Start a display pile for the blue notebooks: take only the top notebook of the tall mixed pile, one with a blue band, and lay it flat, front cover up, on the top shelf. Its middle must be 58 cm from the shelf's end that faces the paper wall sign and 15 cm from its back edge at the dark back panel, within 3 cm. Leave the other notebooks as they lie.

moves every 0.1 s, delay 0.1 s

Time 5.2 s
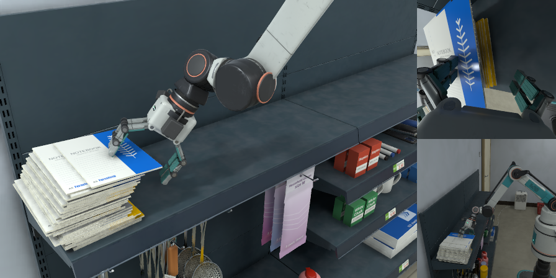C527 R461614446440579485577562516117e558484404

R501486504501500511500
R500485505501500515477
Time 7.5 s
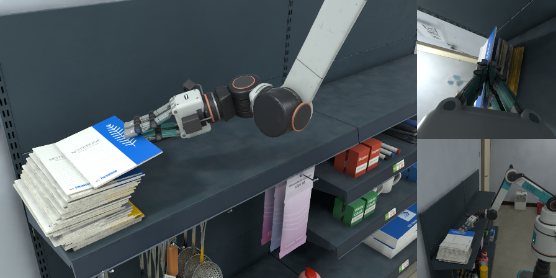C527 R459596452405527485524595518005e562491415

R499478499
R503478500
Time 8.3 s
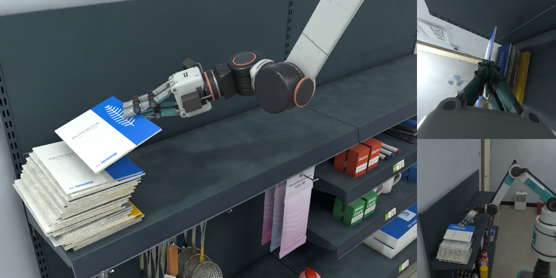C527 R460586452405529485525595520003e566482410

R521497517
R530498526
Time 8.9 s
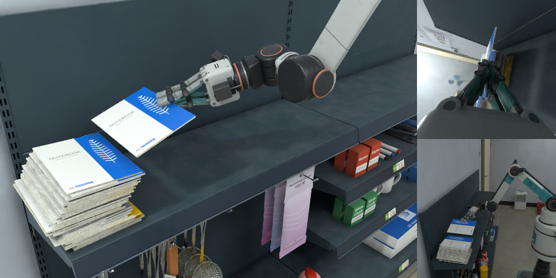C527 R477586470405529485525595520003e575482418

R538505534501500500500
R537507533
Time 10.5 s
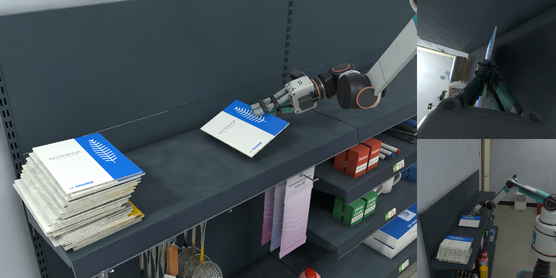C527 R535618526407533484529593524003e606522449

R504508503501500499510
R502503501
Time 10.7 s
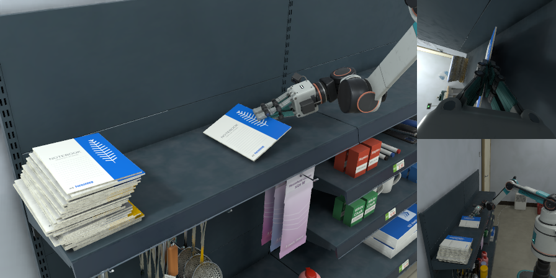C527 R536622527407534484529592524005e607527450

R502500499500500499523
R501500499501500498500
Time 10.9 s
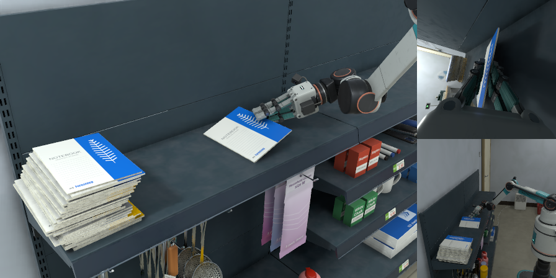C527 R536622528407534484530592525019e607527450

R500500499504500496512
R499501498505501494500
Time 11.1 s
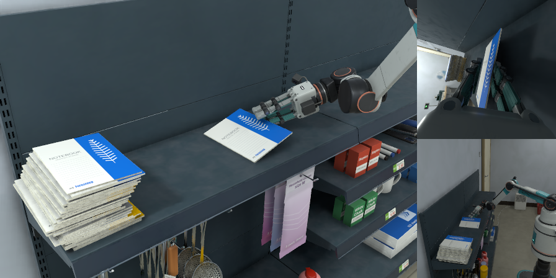C527 R537622528408536484531591526031e608526450

R499502497505501493507
R499503498505500493500
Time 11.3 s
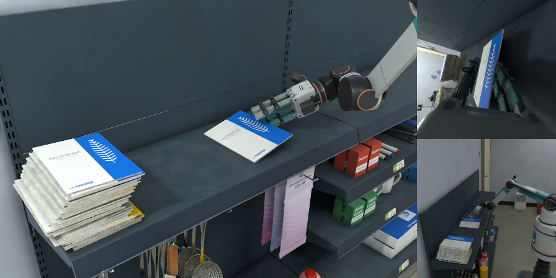C527 R536623527410541486536589529041e607524450

R499504498505499494500
R499502498
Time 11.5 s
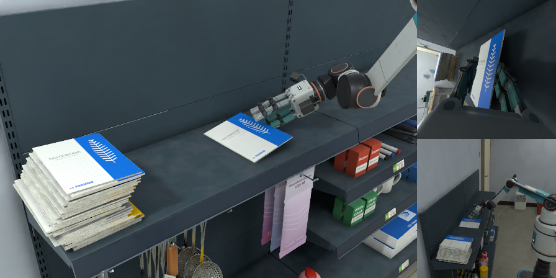C527 R536624527412546488540586533044e606521449

hold
hold
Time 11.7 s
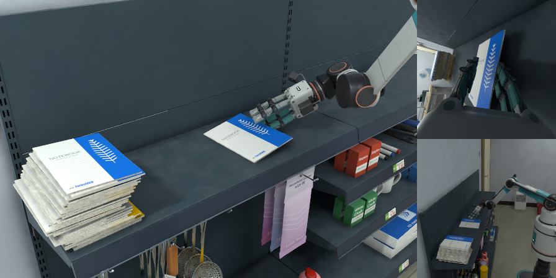C527 R536625527413547488541584534044e606520449

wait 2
R499498498
R498498498
R498498498
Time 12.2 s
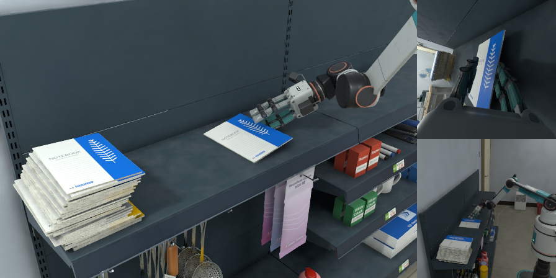C527 R536625527413547488541584534044e606520449

hold
hold
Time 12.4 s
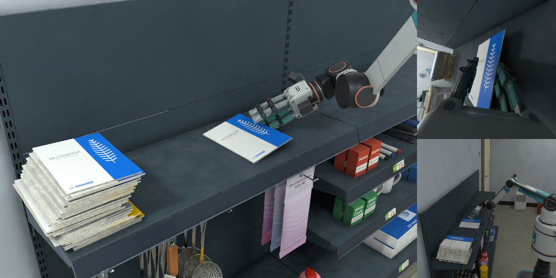C527 R536625527413547488541584534044e605520448

R502498500502501497504
R504497502505501494507
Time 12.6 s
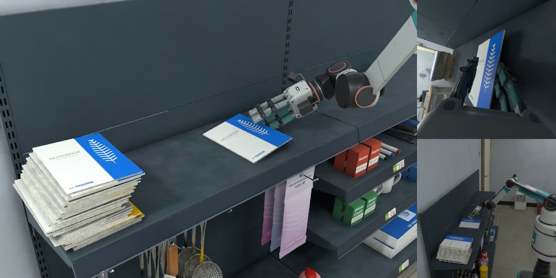C527 R536625527413547488541584534044e605520448

R506496503506500493500
R507496505505500493500
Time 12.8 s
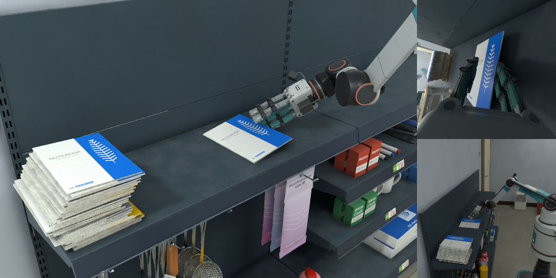C527 R536625527415551491545581537047e605517448

R509498506504500494500
R510498506504500495500
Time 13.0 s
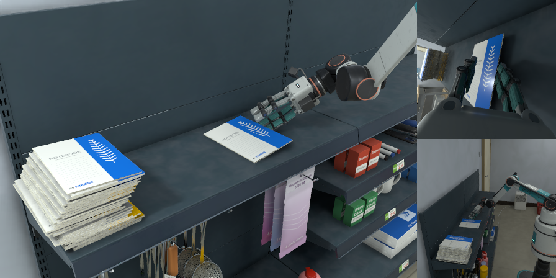C527 R538624529418557493550576541051e605514447

R511498507503500497500
R511497507501500497507
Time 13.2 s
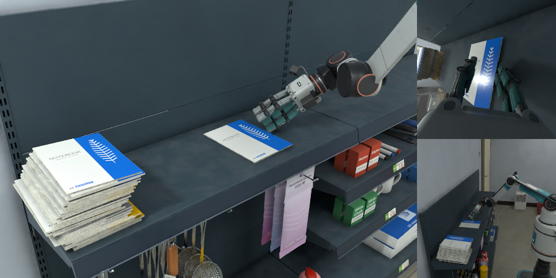C527 R540624531420559494552574542051e606513447

R512491507496503493500
R512484505493505490521
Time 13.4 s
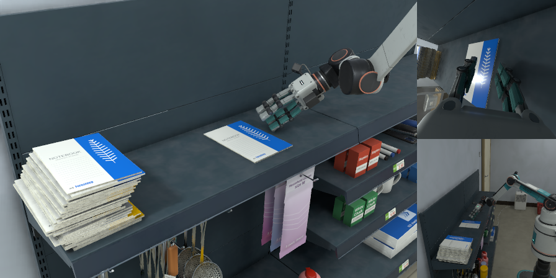C527 R544624533422562495555572542055e607512446

R511481501493505490500
R510480499494504492500
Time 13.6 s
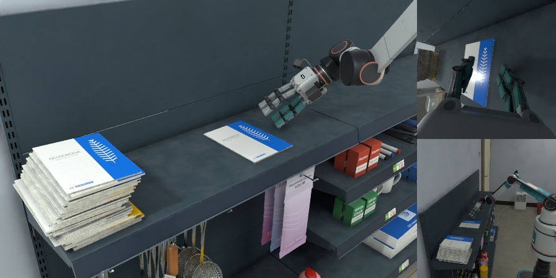C527 R546620534427568494562570536072e607507445

R510479498494504493500
R511478497494504492512
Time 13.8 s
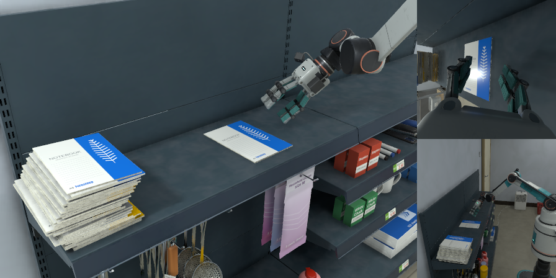C527 R548617534430571493566568532072e607505444

R515471494493504491500
R519464490493504491508
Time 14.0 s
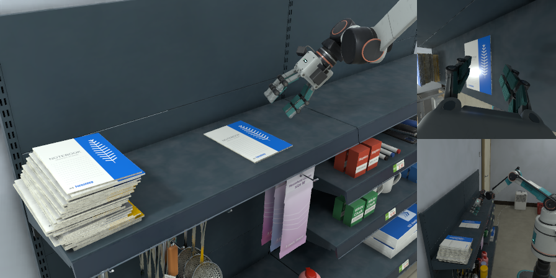C527 R551612534435575492571565526082e607501442

R518467489495504492500
R513476491496503495500
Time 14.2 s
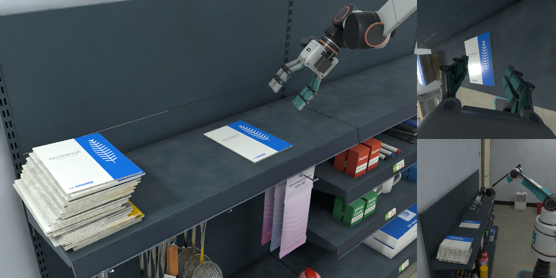C527 R555605533440579490577561521090e608494439

R506488494
hold
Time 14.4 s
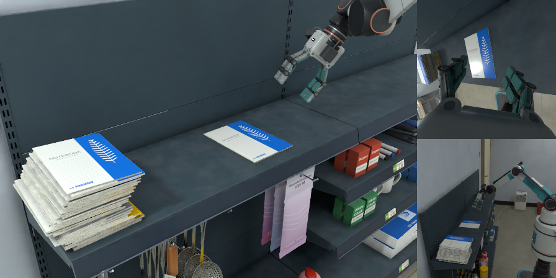C527 R558599531443582489580558517090e609489436

hold
hold
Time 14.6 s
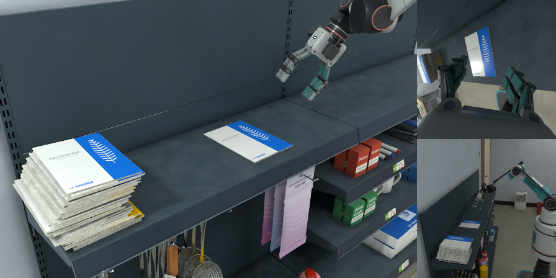C527 R559599530443582489580558516090e609489436

hold
hold
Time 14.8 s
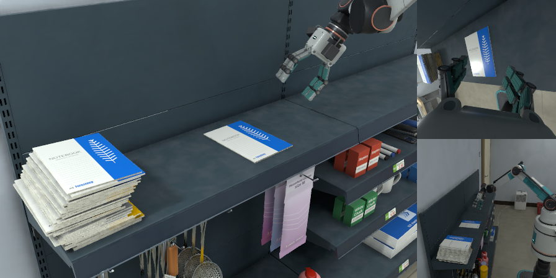C527 R559599530443582488580558516090e609489436

R500498499
hold
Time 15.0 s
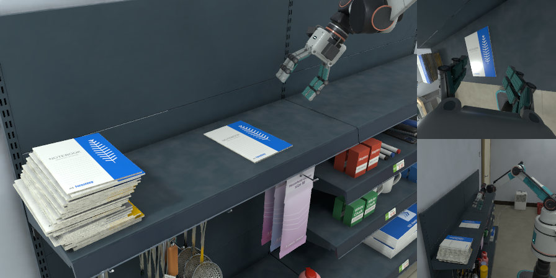C527 R559599530443581488580558516090e609489436

hold
hold
